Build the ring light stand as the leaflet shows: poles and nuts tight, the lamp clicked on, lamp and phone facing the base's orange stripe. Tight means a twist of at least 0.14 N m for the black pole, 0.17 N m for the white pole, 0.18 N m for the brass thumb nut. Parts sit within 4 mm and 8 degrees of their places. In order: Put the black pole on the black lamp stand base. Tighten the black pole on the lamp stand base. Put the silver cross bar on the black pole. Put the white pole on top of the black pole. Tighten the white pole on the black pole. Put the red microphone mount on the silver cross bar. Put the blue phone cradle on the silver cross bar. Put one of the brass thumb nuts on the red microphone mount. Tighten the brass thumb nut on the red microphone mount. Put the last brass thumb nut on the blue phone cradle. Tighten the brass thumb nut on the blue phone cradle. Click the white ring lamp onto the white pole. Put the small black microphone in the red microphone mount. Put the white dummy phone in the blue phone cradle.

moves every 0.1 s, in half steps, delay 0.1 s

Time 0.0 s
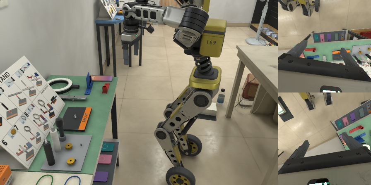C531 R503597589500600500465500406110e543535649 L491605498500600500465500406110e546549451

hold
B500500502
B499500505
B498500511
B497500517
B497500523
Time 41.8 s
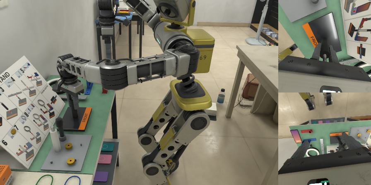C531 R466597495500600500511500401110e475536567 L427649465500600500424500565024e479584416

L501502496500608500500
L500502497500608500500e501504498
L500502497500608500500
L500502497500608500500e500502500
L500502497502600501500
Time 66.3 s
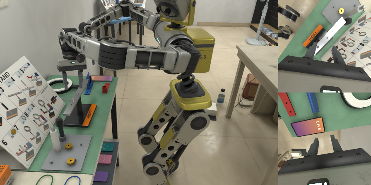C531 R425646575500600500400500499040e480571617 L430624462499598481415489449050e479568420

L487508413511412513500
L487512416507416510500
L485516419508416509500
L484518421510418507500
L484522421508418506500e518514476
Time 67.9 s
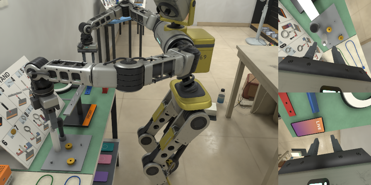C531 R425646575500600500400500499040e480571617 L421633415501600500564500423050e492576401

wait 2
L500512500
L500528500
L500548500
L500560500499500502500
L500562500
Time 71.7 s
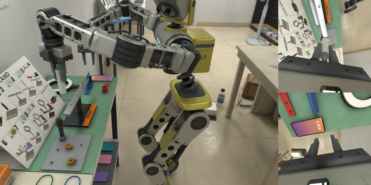C531 R425646575500600500400500499040e480571617 L428599441500600500589499454024e491560407

L498484593500456500500
L501496583502454501500
L508524560502446501500e489494522
L513548539502442501500
L511548518500452500500
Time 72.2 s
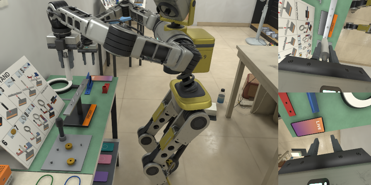C531 R425646575500600500400500499040e480571617 L429600463500600499600500499024e485556419

L508536506500468500500
L504518501500484500500
L503506500
hold
hold
hold
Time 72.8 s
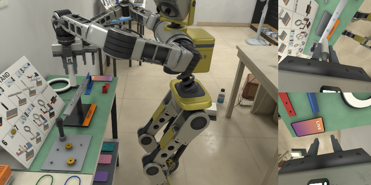C531 R425646575500600500400500499040e480571617 L430606464500600499598500519024e484558418

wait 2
L501508506
L502516511
L500528520
L501534526502500501500
L501538528
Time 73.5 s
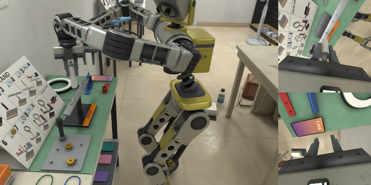C531 R425646575500600500400500499040e480571617 L431611468500600499598500519024e483559419

L501538526
L501528518
L501516508
hold
hold
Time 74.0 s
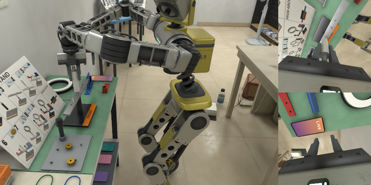C531 R425646575500600500400500499040e480571617 L431619472500600500598500519024e481563420

hold
L498502499
L500504497
L501508498
L500510500e500500500
L500510500e499500502
L500510500e499500502
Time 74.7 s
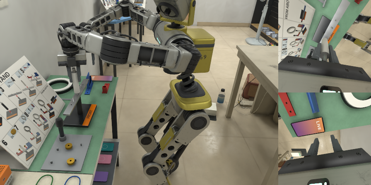C531 R425646575500600500400500499040e480571617 L431620472500600500598500519024e481563420

L500512500
L500510500
L500510500
L500500500
hold
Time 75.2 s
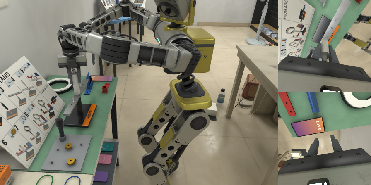C531 R425646575500600500400500499040e480571617 L431622472500600499598500519024e481563420

hold
hold
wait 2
L500500500500544500500
L500500500500588500500
L500500500500602500500e497512498
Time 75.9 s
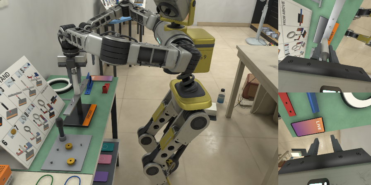C531 R425646575500600500400500499040e480571617 L431622472500600499600500496024e480564420

L500500500500604500500
L498500499500604500500e500508497
L498500499500604500500
L500500500500604500500
L500500500500604500500e498506499
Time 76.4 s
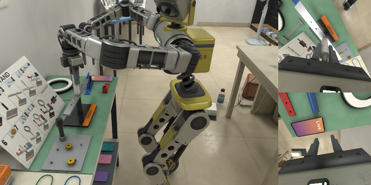C531 R425646575500600500400500499040e480571617 L431622472500600500552500415024e480567419

L500500500500604500500
L500500500500604500500
L498500499500604500500
L500500500500602500500e500504500
L500500500500602500500
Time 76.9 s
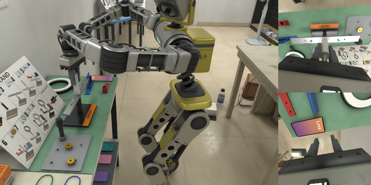C531 R425646575500600500400500499040e480571617 L431622472500600500458500409024e479570419

L499500502500604500500
L499500502500604500500e496508502
L500500500499604502500
L500500500499604502500e501502498
L500500500500604500500
